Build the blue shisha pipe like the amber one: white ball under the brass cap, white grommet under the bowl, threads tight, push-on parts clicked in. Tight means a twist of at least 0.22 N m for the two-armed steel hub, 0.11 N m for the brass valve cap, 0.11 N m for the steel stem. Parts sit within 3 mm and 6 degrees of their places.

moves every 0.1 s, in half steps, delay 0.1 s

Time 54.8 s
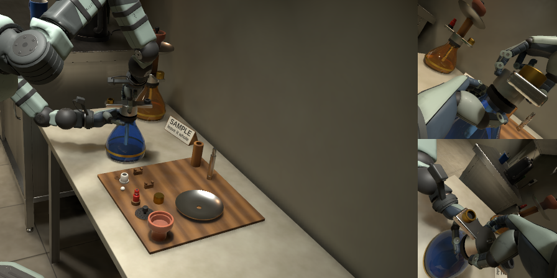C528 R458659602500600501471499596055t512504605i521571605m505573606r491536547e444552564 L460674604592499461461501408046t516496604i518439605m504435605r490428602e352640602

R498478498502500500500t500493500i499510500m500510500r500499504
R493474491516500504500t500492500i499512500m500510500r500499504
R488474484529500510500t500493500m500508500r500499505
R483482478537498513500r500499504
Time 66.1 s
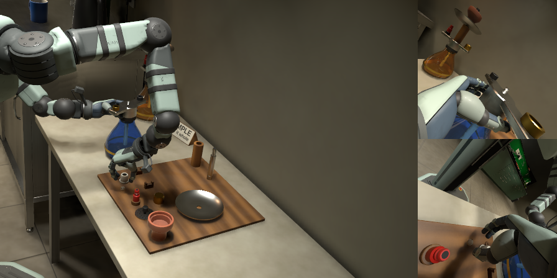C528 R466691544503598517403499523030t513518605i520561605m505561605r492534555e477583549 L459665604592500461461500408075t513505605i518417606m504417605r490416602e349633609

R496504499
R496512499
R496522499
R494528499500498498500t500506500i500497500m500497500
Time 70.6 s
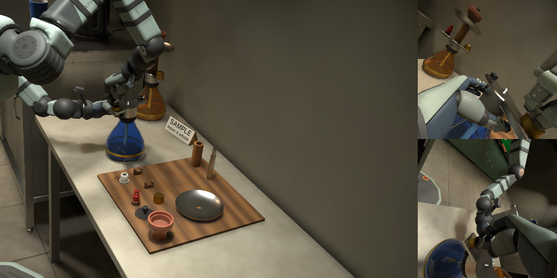C528 R449652589506599516408500539006t513530605i520549606m505549605r492536547e445548560 L459665604592500461461500408075t513505605i518417606m504417605r490416602e349633609

R498506500
R498508500t501510496i499495498
Rt501512496m500495498
R498508500t502513496i499494498
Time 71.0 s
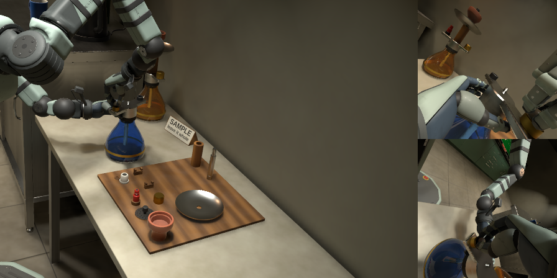C528 R449652589506598516408500539006t513530604i520549605m505549605r492536547e445548560 L459665603592500461461500408075t513505605i518417606m504417605r490416602e349633609

hold
hold
R498508500500502500500t501506498i499497499m500497499
R498508500500504500500t500500499i499500500m500499500
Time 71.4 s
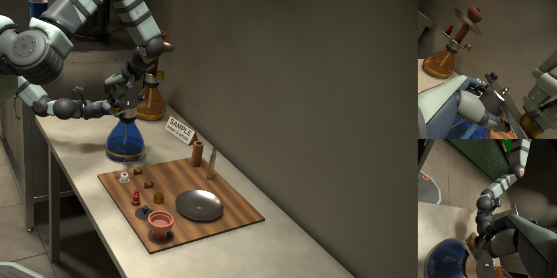C528 R450652589507598516408500539006t513530605i520549605m506549605r492536547e445548560 L459665603592500461461500408075t513505605i518417606m504417605r490416602e349633609

R498508500500502500500t500499500i500501500m500501500
R498508498500498500500t500499500i500501500 Lt500499500i500501500m500502500r500501500
Rt500499500i500501500m500502500 L498498498t500497500i500502500m499500500r500504500
Rt500498500i500501500 Lt500491501i500504501m500503500
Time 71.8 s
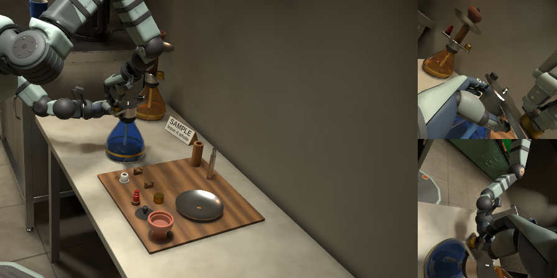C528 R449652589507598516408500539009t512529604i520550605m506550605r492536547e445548560 L459665603592500461461500408074t513504605i518417606m504418605r490416602e349633609

R498500500t500494501i500505500m500506500 L497500496t499500500i500500499m500501500r500501500
R500492498t501489501i500510500m500510500r500499504 Lt500499500i500502500m500504500r500502500
R508482487t501488501i500508500 L496498498t500499499i500502499m500505500r500505500
R518474470498500500500t500494500m500504500r500499505 Lt500498499i500504500
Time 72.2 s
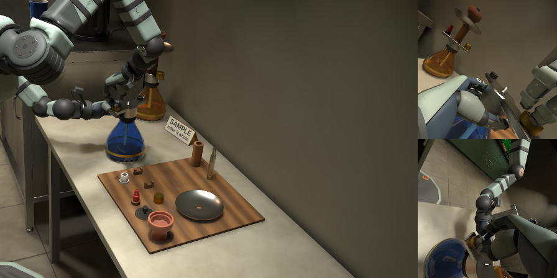C528 R450652589507598516408500539022t513522605i520557605m506558605r492535549e445548560 L459666603592500461461500408068t513501605i518420606m503420605r490420602e349633609

R535480450496500501500t500499500i500501500r500499504 Lt500497500i500504500m500505500r500505500
R549496432496500503500r500499504 Lt500496500i500505500m500505500r500505500
R565516415494500503500t500498500i500503500m500503500 Lt500495500m500505500r500505500
R572536406492498503500t500494500i500507500m500507500 Li500504500m500505500r500505500
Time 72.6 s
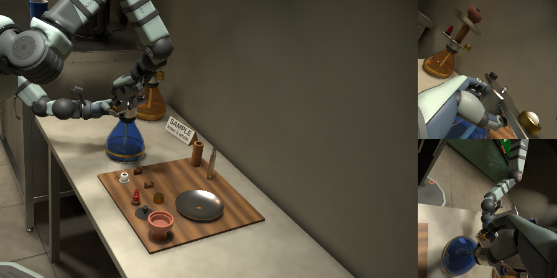C528 R459649577505599514408499539028t513519605i520559605m506560605r492534555e450546554 L458665603592500461461500408058t513497605i518425605m503427605r490427602e349633609

R573548404492498503500t500491500i500509500m500508500 Lt500499500i500505500m500505500r500505500
R570554408492500503500t500493500 Lt500501500m500500499r500505500
R566558412492500503500 Li500505500m500499500r500505500
R565566413492500503500 Lt500486500i500505500m500504500r500502500
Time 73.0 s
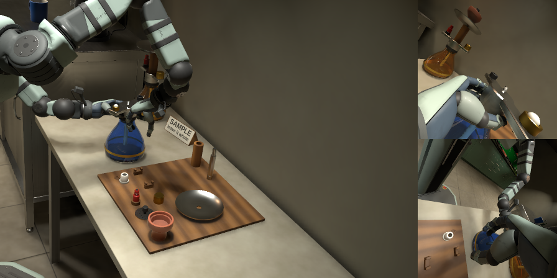C528 R476660557502600507408499539044t513511605i520568605m506568605r492534555e465555548 L459665603592500461461500408055t513497605i518429605m504429605r490432602e349633609

R561574419492500501500 L496502498t501471496i499512499m500508499r500503500
R556580426492500501500 L496506498t502461491i499519497m500511498r500505499
R544580439494500501500 L498510498m500511498
R534574456496500501500 L498512500i499521496m500513497r500506499
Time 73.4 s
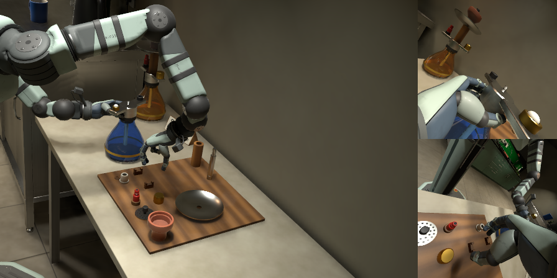C528 R489677540500600502408499539046t513510605i520569605m506568605r492534555e479572539 L458666603592500461461501408051t514493605i518430605m504430605r490432602e349633609

R519556474
R510536487
R502516496 Lt500463491m500511498
R500504500
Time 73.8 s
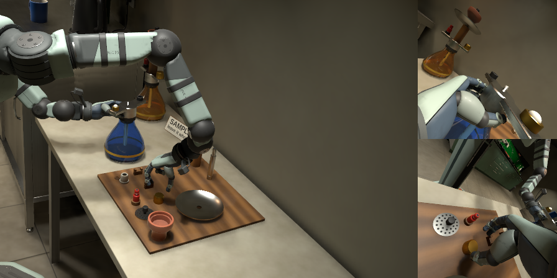C528 R493688535499600501408499539046t513510605i520569605m506568605r492534555e485585532 L459666602592499461461501408050t514494605i518431605m504431605r490433602e350634608

hold
hold
R498504502
R498510504498500500500
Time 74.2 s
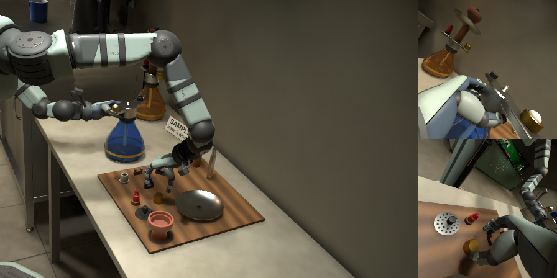C528 R493688535500600501408500539046t513510605i520569605m506568605r492534555e485586532 L459666602592499461461501408050t514494605i518431605m504431605r490433602e350634608

R499520504
R499530506t500502500i500498500m500498500
R499534504t500506500i500495500m500495500
R500532502m500495500
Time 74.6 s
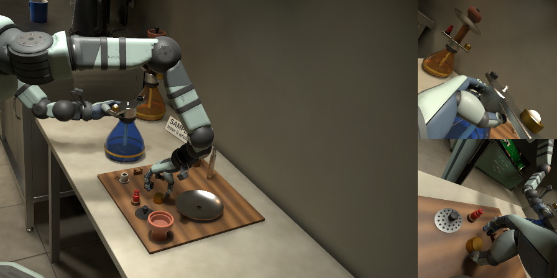C528 R493694536500600500408500539044t513511605i520568605m506567605r492534555e485589532 L459666602592499461461501408050t514494605i518431605m504431605r490433602e350634608

R498524500500502498500t500505500i500495500m500495500
R498514500t500505500i500494500m500495500
R498506502t500504500i500494500m500494500 Lt499463491
Rt500505500i500494500m500494500
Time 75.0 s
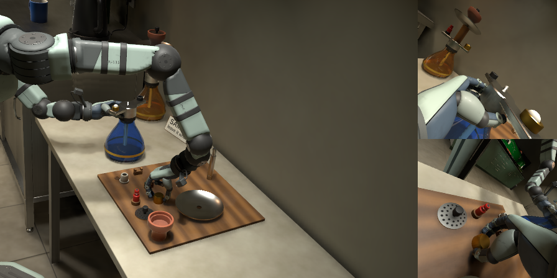C528 R493698536500600500408500540031t513517605i520561606m506561606r492534555e486594531 L459666602592499461461501408050t514494605i518431605m504431605r490433602e350634608

Rt500505500i500494500m500494500
Rt500500499i500496500m500499500
Rt500509498i499496499m499496498r500500499
Rt501518495i498493498m499493497r500500498
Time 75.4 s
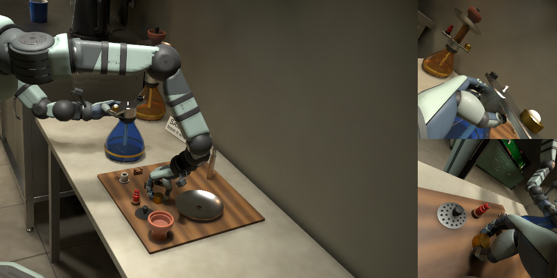C528 R493699536500600500408500540026t513518605i521557606m506557606r492534555e486594531 L459666602592499461461501408050t514494605i518431605m504431605r490433602e350634608

Rt502525492i498490496m499490495
Ri498489496m500490496r500500497
Ri499487496m500489496
Rt502522493r500500498 Lt498463491
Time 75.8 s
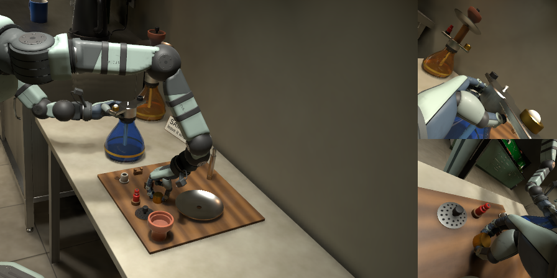C528 R493699536500600500408500540023t513521604i520557605m505556605r492534552e486594531 L459666602592499461461501408050t514494605i518431605m504431605r490433602e350634608

R498498500r500500498
R498492500
R496482503500498500500i497488497r500500498
R488466513500490500500
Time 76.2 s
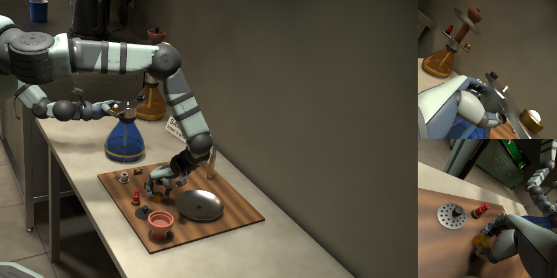C528 R493698536501600500408501540022t513521604i521556605m505556605r492534550e486594531 L459666602592499461461501408050t514494605i518431605m504431605r490433602e350634608

R481448522500478500500r500501498
R469430538500462500500
R457418553500448500500
R448416564500436500500
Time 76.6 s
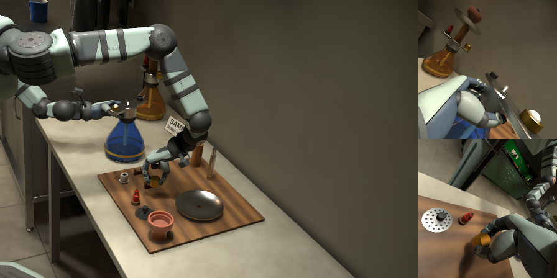C528 R488685543501600500402501519022t513521604i520557606m505556605r492535548e482584541 L459666602592499461461501408050t514494605i518431605m504431605r490433602e350634608

R443418569498430502500r500501499
R440420573498426502500
R438422575500426500500
R438426575500426500500
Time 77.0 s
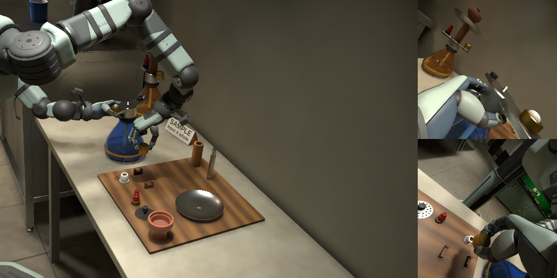C528 R476668558500600500406500466022t513521604i520557606m505556605r492536547e462571563 L459666602592499461461501408050t514494605i518431605m504431605r490433602e350634608

R438426577500426500500 Lt497463491i500519497r501505499
R436430579500428502500
R433434580500430502500e403462516
R436448577500440500500e425470507
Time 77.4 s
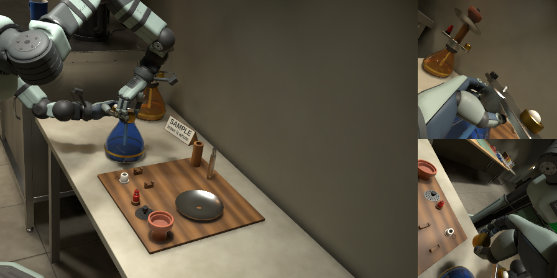C528 R462652574500600500438500422022t513521604i520557606m505556605r492536547e437563575 L459666602592499461461501408050t514494605i519431605m504431605r490433602e350634608

R443466569500456500500e449486504
R457488553500474500500e477502505
R471504539500486500500e495508505
R484512518
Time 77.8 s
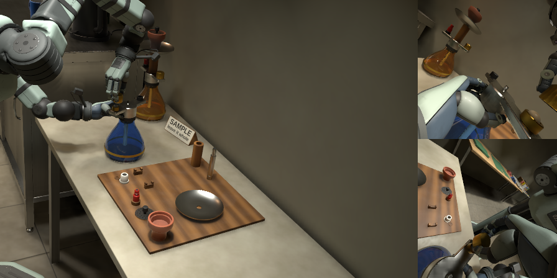C528 R451647588500600500463500407022t513521604i520557606m505556605r492536547e424559576 L458666602592499461461500408050t514494605i519431605m504431605r491433602e350634608

R495510505
R500506500
hold
hold
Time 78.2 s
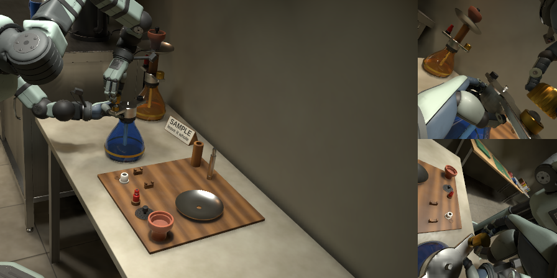C528 R449648589500600500464500407022t513521604i520557606m505556605r492536547e424560577 L459666602592499461461500408050t514494605i519431605m504431605r491433602e350634608

hold
hold
hold
R500500498
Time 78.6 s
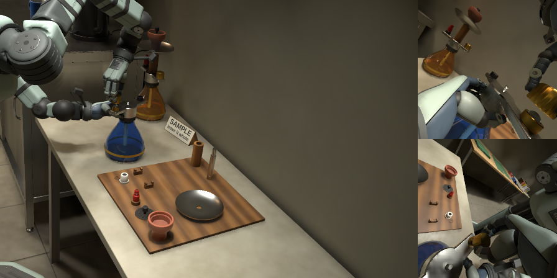C528 R449649589500600500464500407022t513521604i520557606m505556605r492536547e424560577 L459666602592499461461500408050t514494605i519431605m504431605r491433602e350634608

hold
hold
hold
R499504496
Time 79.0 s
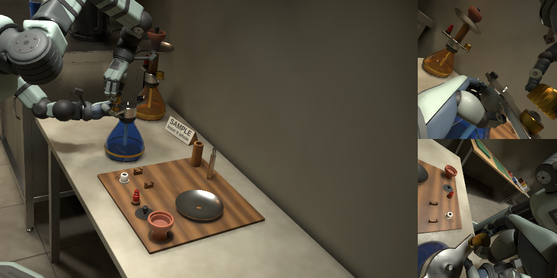C528 R449649589500600500464500407022t513521604i520557606m505556605r492536547e424560577 L459666602592499461461500408050t514494605i519431605m504431605r491433602e350634608

R499508494498500500500
R499510494
R499508496
R498508498
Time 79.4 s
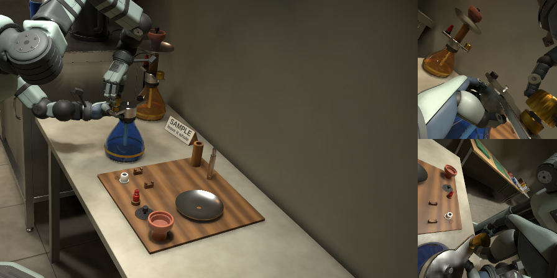C528 R449650588500600499464499407022t513521604i520557606m505556605r492536547e423561578 L459666602592499461461500408050t514494605i519431605m504431605r491433602e350634608

R498510500
R500510500
R500510498
hold
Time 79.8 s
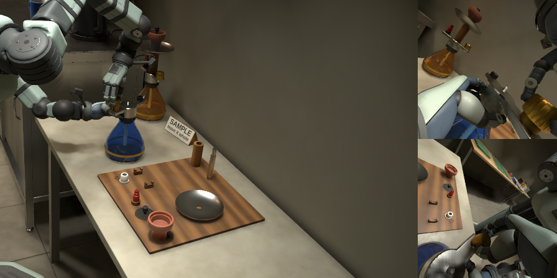C528 R449652588500600499464499407022t513521604i520556606m505556605r492536547e423562578 L458666602592499461461500408050t514494605i519431605m504431605r491433602e350634608

hold
hold
hold
Re511494495
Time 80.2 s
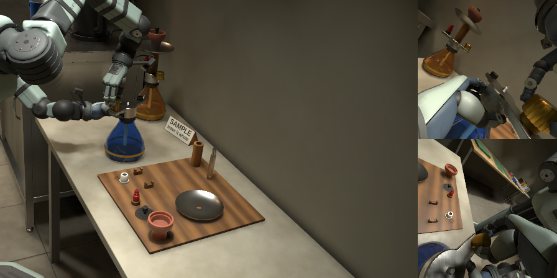C528 R449652588500600499464500407022t512521604i520556606m505556605r492536547e423563578 L458666602592499461461500408050t514494605i519431605m504431605r491433602e350634608

Re517486490
Re520484488
R500506498e515488490
R500508498i498487496
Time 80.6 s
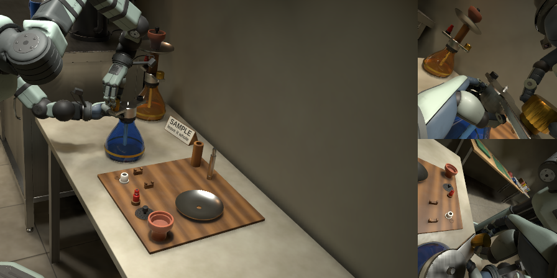C528 R449652588500600499464499407022t512521604i520556606m505556605r492536547e424560577 L458666602592499461461500408050t514494605i519431605m504431605r491433602e350634608

R500510498
R500512500
R500510500498506502500
R500510500500526502500
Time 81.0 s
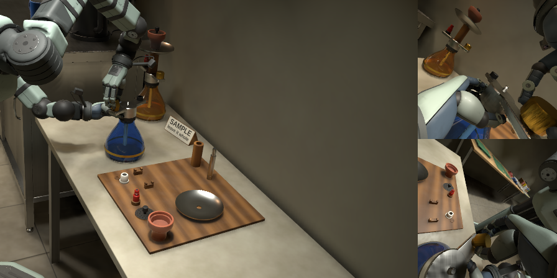C528 R449653588500600499464499407022t511521604i520556605m505557606r492536547e425559576 L458666602592499461461500408050t514494605i519431605m504431605r491433602e350634608

R502508498500552500500 L498510502
R500506498500578502500
R500502498502598502500
R500504498502606500500 Lt499463491i498520497r500504500
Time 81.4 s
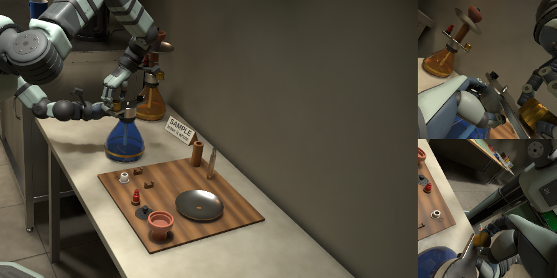C528 R449654589500600499427499432022t510521604i520556605m505555605r492536547e439557571 L459666603592499461461500408050t513494605i519431605m504431605r491433602e350634608

R498504498500606500500
R498502498500608502500t507522493
R498504498500606502500
R499504496500608502500
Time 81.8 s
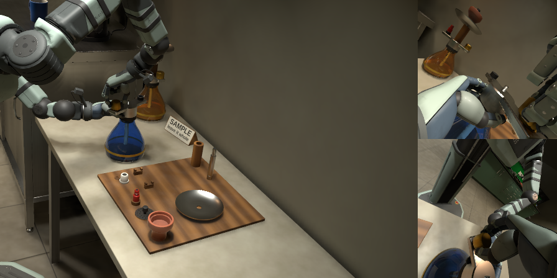C528 R450654590499600500400499504022t509520604i520555605m505555605r492536547e455552557 L459666603592499461461501408050t513493605i519430606m504430605r491432602e350634608

R499504494500606500500
R499504494500606500500
R499504494500608500500t508523493i498488496
R501504494500606500500
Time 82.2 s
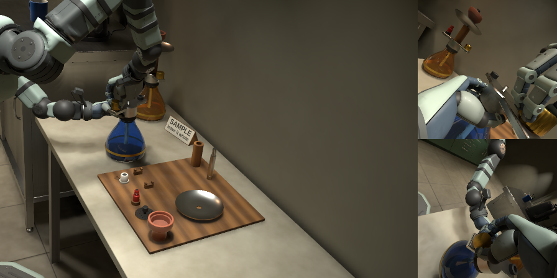C528 R450654590499600501432498573022t510520604i520555605m505555605r492536547e459546544 L459666603592499461461501408050t513493605i519430606m504430605r491432602e350634608

R501504494498606500500 Lt501464491i498521496m499513497
R499504494498600500500
R499504494500594500500
R497502494500584500500
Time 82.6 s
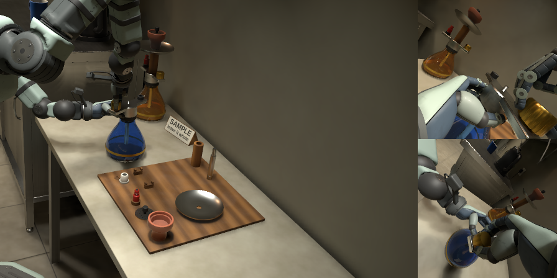C528 R451654590500600501502499600022t513521604i520557605m505555605r492536547e453541543 L459666603592499461461501408050t513493605i519430605m504430605r491432602e350634608

R497502494500572500500
R497502494500568500500e374502571
R497502494500568500500t503521493i498485495e380508557
R497502496500570498500e404514542
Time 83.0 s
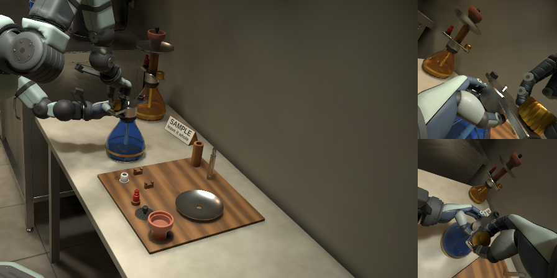C528 R451654589500600501553499585022t514521604i520558605m505555605r492536547e430538556 L459666603592499461461501408050t513493605i519430605m504430605r491432602e350634608

R497502496500572498500e432516530
R499502496500582500500e467516522
R499502496500596500500t501521493m500491496e507520521
R499500496500606500500e517524524
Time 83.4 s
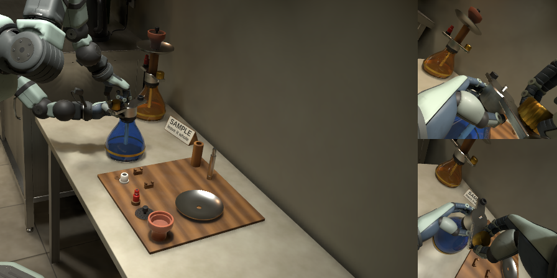C528 R450654589500600501591500543022t515521604i519557605m505554605r492536547e416540561 L459666603592499461461501408050t513492605i518430605m504430605r491432602e350634608

R499500496500608500500
R499500494500608498500
R499500494500606498500
R499502496500606500500
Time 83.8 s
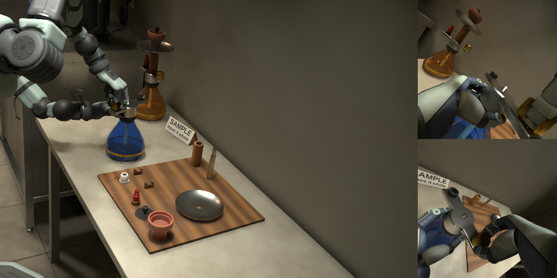C528 R450654588501600501594499466022t514520604i519557605m505554605r492536547e418545566 L458666603592499461461501408050t513493605i518430605m504430605r491432602e350634608

R501502496500608502500
R501500496500608502500
R501502494498608500500
R501502494498606500500
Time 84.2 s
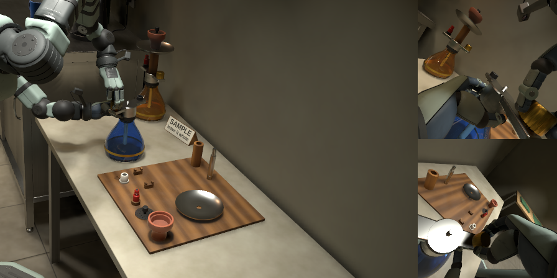C528 R449654589501600500541500409022t513520604i519556605m505554605r492536547e428552571 L458666603592499461461501408050t513493605i518430605m504430605r491432602e350634608

R501502496500606500500
R501502496500604502500t502523493i499488496m500493497
R501502496500606502500t502521494i499489497r500501500
R503504494500590502500t501510498i499495499m500497499
